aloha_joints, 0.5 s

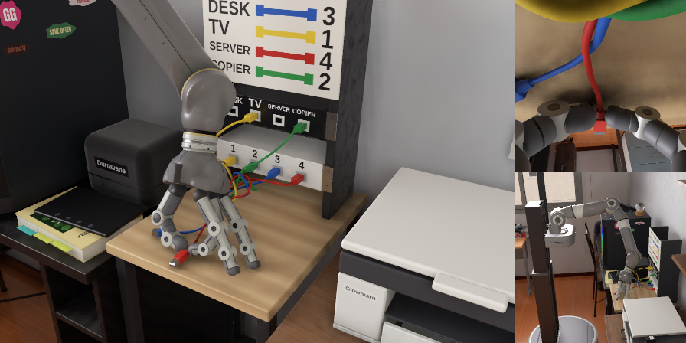R joints -2 74 -33 92 -137 -51 -118, 457 -251 7, -39 -11 -91, 4 -99 11, 7, tips 0 -16 158, 30 114 165, 0 14 160, -30 113 166. Torso joints 912. Camera -58 -725 495, 76 49 -44, 54 -84 0
[-0.036, 1.297, -0.579, 1.601, -2.396, -0.893, -2.057, 0.04, 0.000, -0.016, 0.158, 0.030, 0.114, 0.165, 0.000, 0.014, 0.160, -0.030, 0.113, 0.166, 0.912]

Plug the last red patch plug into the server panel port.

[-0.048, 1.293, -0.582, 1.626, -2.402, -0.872, -2.071, 0.00, 0.000, -0.004, 0.152, 0.030, 0.105, 0.171, 0.000, -0.003, 0.150, -0.030, 0.098, 0.175, 0.911]
